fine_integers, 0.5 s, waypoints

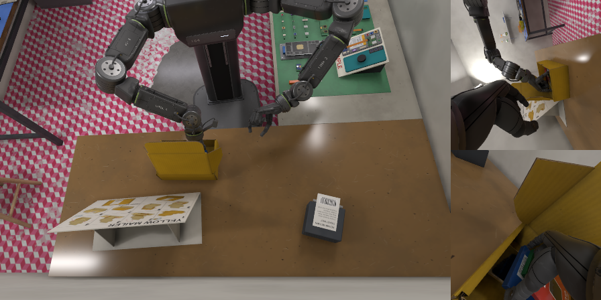R 572 -96 49, 2 0 -100, 99 -10 2, 56, tips 14 -8 102, 13 82 106, 5 38 53, -8 34 48, -19 34 44. L 543 118 177, 77 -44 -46, 40 90 -20, 18, tips 13 -18 104, 13 -61 105, 5 -36 62, -9 -34 55, -18 -33 49. Base. Camera 976 56 1089, -38 -6 -92, 11 99 -11
57205,-9563,4941,23213,21014,176,5553,1420,-839,10179,1346,8169,10590,503,3779,5298,-781,3406,4836,-1865,3432,4408,54306,11776,17660,3090,20553,-4625,1784,1276,-1805,10435,1302,-6054,10536,529,-3643,6244,-869,-3371,5526,-1833,-3323,4944,0,0,0

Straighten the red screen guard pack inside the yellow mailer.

57202,-9576,4576,23253,21025,152,3918,1304,662,10579,1325,7473,10683,501,3679,6196,-859,3407,5433,-1763,3333,4907,54323,11759,17649,3105,20563,-4601,1809,1210,-1757,10420,1311,-6023,10527,525,-3705,6229,-878,-3362,5477,-1810,-3325,4957,1,-2,0
